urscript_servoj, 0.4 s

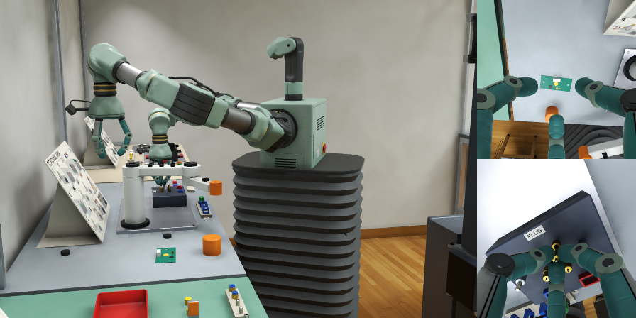R joints 97 15 -103 79 -111 96 -25, 556 -47 83, 0 0 -100, -52 -86 0, 5, tips 0 -11 146, 10 5 146, -8 5 146. L joints 138 69 -117 84 -132 142 -69, 419 520 297, 0 0 -100, 89 -45 0, 45, tips 0 30 147, 26 -15 146, -26 -15 146. Torso joints 334. Base. Camera -338 1688 522, 31 -93 -18, -95 -31 -1
servoj([1.6886, 0.2568, -1.7901, 1.3778, -1.9296, 1.6794, -0.4407]) # right
rq_move(246) # right
set_thumb([0.000, -0.011, 0.146]) # right
set_index([0.010, 0.005, 0.146]) # right
set_middle([-0.008, 0.005, 0.146]) # right
servoj([2.4068, 1.2047, -2.0338, 1.4579, -2.2984, 2.4815, -1.2128]) # left
rq_move(175) # left
set_thumb([0.000, 0.030, 0.147]) # left
set_index([0.026, -0.015, 0.146]) # left
set_middle([-0.026, -0.015, 0.146]) # left
set_torso([0.334])
set_base([0.000, 0.000, 0.0000])

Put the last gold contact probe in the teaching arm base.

servoj([1.6645, 0.2619, -1.7945, 1.3910, -1.9494, 1.6504, -0.4186]) # right
rq_move(255) # right
set_thumb([0.000, -0.001, 0.141]) # right
set_index([-0.003, -0.004, 0.139]) # right
set_middle([0.004, -0.002, 0.138]) # right
servoj([2.4060, 1.2041, -2.0336, 1.4570, -2.2980, 2.4810, -1.2128]) # left
rq_move(174) # left
set_thumb([0.000, 0.031, 0.147]) # left
set_index([0.027, -0.015, 0.146]) # left
set_middle([-0.027, -0.015, 0.146]) # left
set_base([0.000, 0.000, -0.0003])
